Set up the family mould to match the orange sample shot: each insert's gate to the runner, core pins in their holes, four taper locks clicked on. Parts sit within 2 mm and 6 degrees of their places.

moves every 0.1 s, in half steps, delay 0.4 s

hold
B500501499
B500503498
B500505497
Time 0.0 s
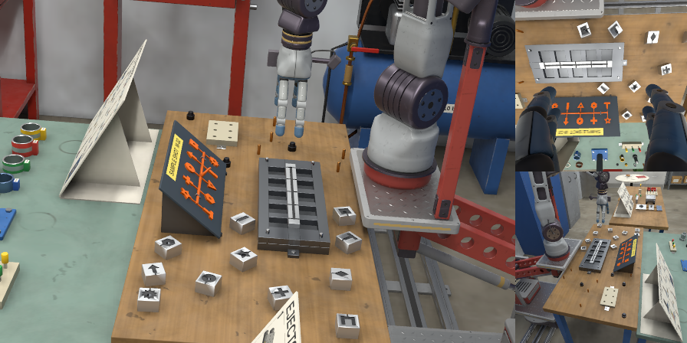C526 R534665654500600500498500400126t518426647i518574647m482574647r482426647e605562703

B500507496
B500508495
B500506496
B500503498
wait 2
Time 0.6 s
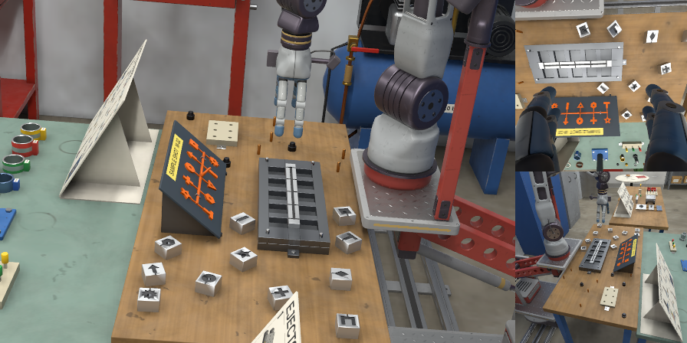C526 R533665653500600500497500400126t518426647i518574647m482574647r482426647e605562701

B500501500
hold
B500502499
hold
B500502498
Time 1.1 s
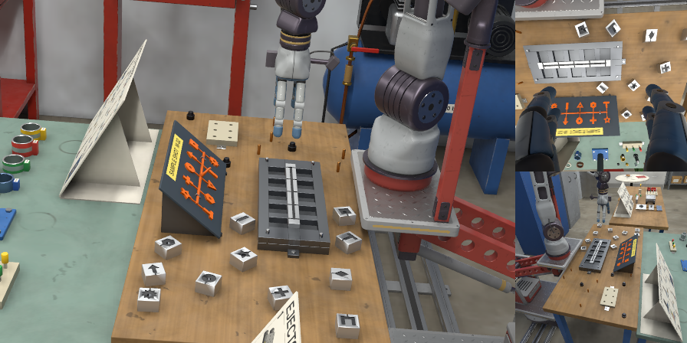C526 R533665653500600500497500400126t518426647i518574647m482574647r482426647e604562700

B500502498
B500503498
B500503498
B500503498
B500503498
